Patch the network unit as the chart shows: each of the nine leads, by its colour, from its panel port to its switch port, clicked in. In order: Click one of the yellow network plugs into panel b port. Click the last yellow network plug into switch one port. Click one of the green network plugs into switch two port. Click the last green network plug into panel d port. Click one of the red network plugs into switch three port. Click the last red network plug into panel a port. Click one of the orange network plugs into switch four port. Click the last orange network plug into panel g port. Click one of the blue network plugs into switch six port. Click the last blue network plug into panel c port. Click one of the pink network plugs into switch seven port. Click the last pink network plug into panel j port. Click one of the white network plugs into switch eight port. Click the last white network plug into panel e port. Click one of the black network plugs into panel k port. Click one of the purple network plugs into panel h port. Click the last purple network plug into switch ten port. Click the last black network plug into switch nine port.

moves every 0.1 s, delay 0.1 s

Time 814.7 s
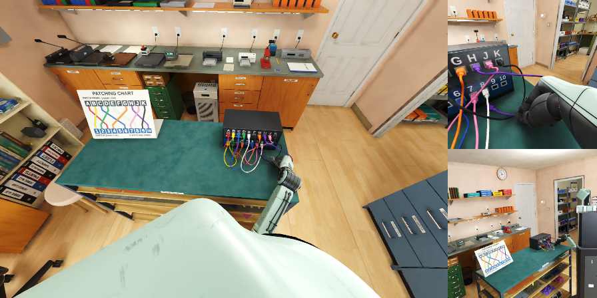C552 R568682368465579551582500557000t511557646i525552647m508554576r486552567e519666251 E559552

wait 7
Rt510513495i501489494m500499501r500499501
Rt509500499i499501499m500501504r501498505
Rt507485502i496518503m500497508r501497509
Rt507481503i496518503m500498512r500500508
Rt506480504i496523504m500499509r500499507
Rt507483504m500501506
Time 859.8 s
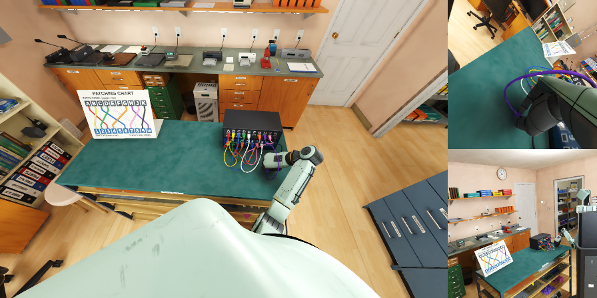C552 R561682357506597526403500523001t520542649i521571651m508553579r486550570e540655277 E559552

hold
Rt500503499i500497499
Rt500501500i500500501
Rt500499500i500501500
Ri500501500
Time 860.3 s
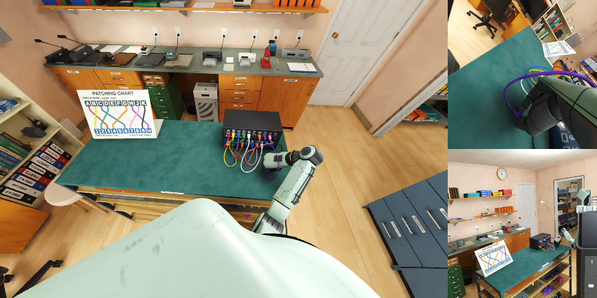C552 R561682357506596526403500523002t520542649i521572651m508554580r486550570e540655277 E559552

Rt500499500
Rt500499500i499502500
Rt500495500i499506500
Rt500494499i499506499m500499504r500499504
Rt500496500i500503500m500498505r500499506
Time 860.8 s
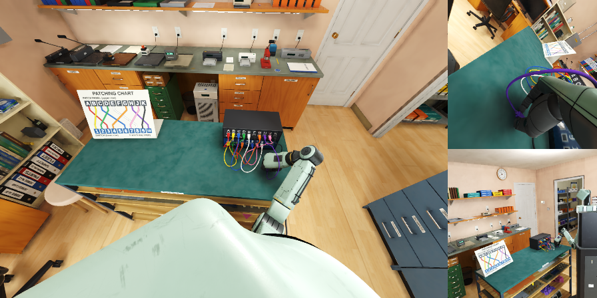C552 R561682357506597526403500523008t520538649i521576651m508554580r487550571e540655277 E559552

Rm500500503r500499506
Ri500499500m500500503r500499505
hold
R500496500m500500503
R501490500m500500503r500500501
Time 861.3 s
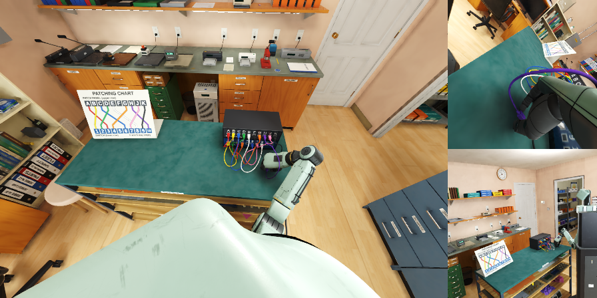C552 R561682357506597526403500523010t519535649i521577650m508552586r487548579e540655277 E559552

R507489500
R510494500m500500502
hold
hold
hold
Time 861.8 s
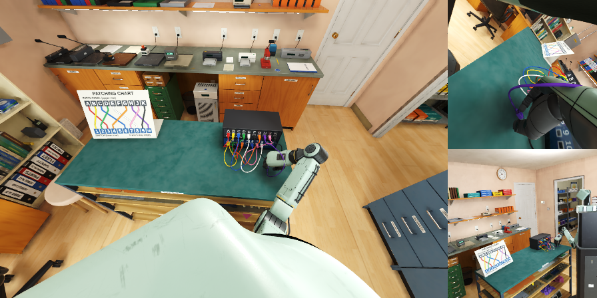C552 R564678357506597526403500523010t519535649i521577650m508552589r487548579e542654278 E559552

Rm500500501
hold
R501500500
R502500500501500500500
R505499500
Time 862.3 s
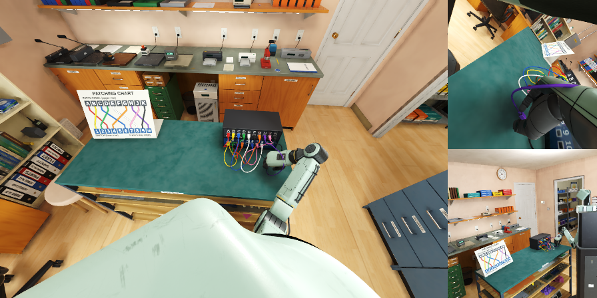C552 R564678357506596526403500523010t519535649i521577650m508552590r487548579e542654278 E559552

R504499500
hold
hold
hold
hold
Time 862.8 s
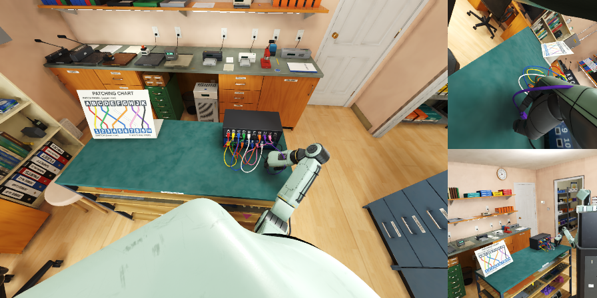C552 R565678357506596526403499523010t519535649i521577650m508552590r487548579e543653278 E559552

R507500500
R508500500
hold
hold
hold
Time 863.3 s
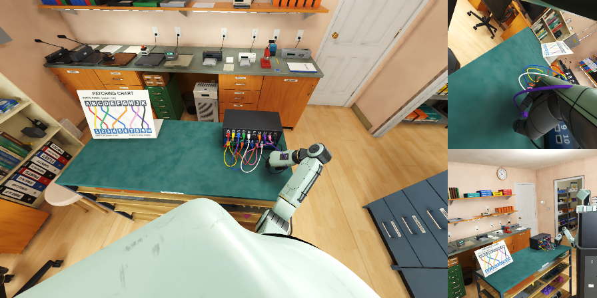C552 R567678357506596526403499523010t519535649i521577650m508552590r487548579e544653279 E559552

hold
R503499500500502497500
R506499499499504495500
R508499499497505493500
R509498500497505492500
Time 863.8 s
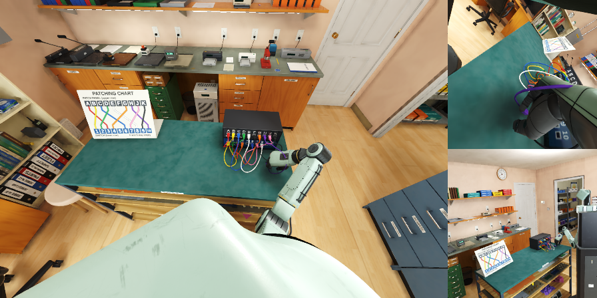C552 R569678357512596525404505527010t519535649i521577650m508552590r487548579e543653278 E559552

R510498500497505491500
R510498499496506491500
R510498499496506491500
R511498500497505491500
R510498500496505490500
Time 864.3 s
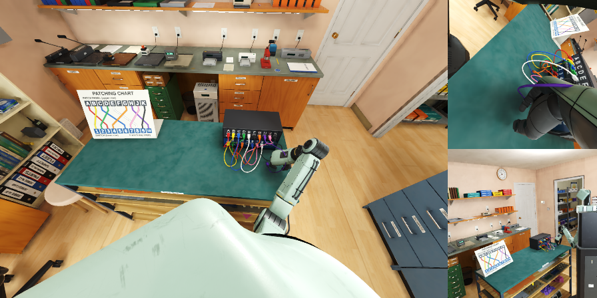C552 R576677356530594516409523536010t519535649i521577650m508552590r487548579e542653280 E559552

R510497500495504490500
R510497500495504490500
R510497500496504490500
R510497500496504490500
R510497500495504491500
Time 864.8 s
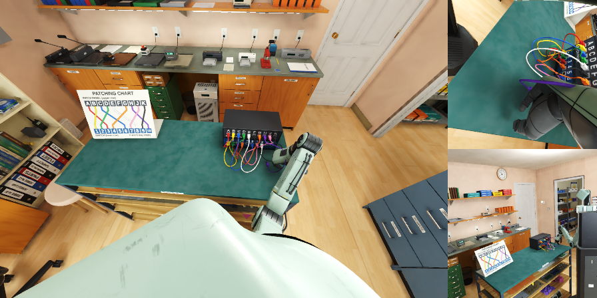C552 R582675356548588505419542540010t519535649i521577650m508552590r487548579e540652282 E559552

R510498501495504491500
R510498501496503491500
R508499500496503492500
R506499499497502494500
hold
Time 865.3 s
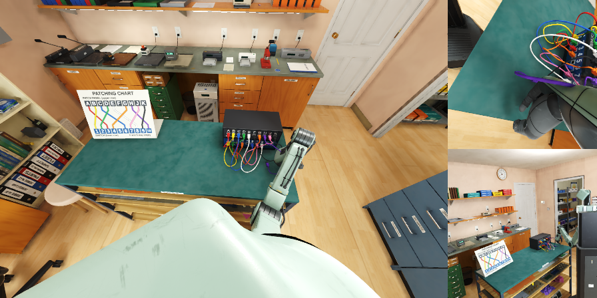C552 R588674356561579494429558541010t519535649i521577650m508552590r487548579e538651286 E559552

R500499500500500499500
hold
R500500500
hold
R504501500499501498500
R507502500497502496500
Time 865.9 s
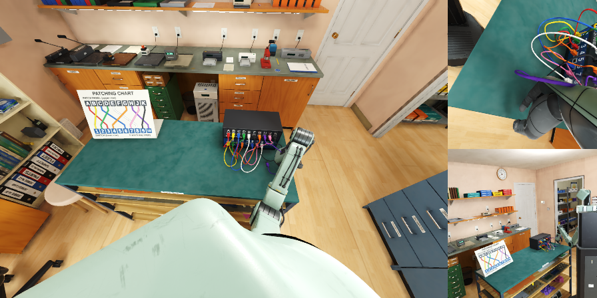C552 R589674356562578494430559541010t519535649i521577650m508552590r487548579e538651286 E559552

R510503501496503495500
R513504501496504494500
R515504500495504493500
R515504500495504493500
R518503500495504493500
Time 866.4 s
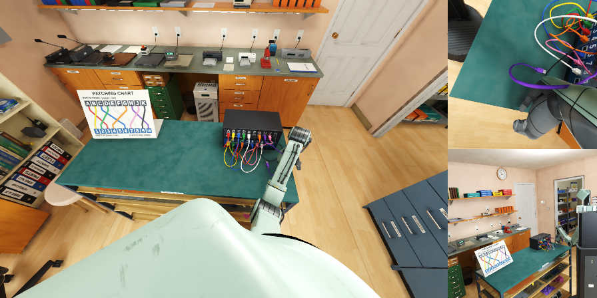C552 R595675355569570484439569540010t519535649i521577650m508552590r487548579e538649289 E559552

R521501499495504492500
R522499499496503493500
R522499499496503494500
R519499499496503495500
R514499500497502496500
